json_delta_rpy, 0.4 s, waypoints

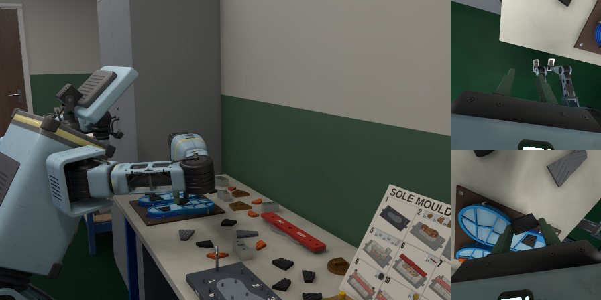R 432 -222 81, -1 -1 -100, -93 -37 1, 53. L 362 250 123, 0 0 -100, -28 -96 0, 44. Base. Camera -440 -1464 584, 64 74 -21, 75 -66 -1

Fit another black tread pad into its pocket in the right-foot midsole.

{"right": {"position": {"x": -9.5, "y": 88.3, "z": -3.3}, "rotation": {"roll": 0.3, "pitch": 0.2, "yaw": -37.9}, "grip": 0.44}, "left": {"position": {"x": 0.4, "y": 0.1, "z": 0.5}, "rotation": {"roll": -0.1, "pitch": -0.1, "yaw": 0.0}}}
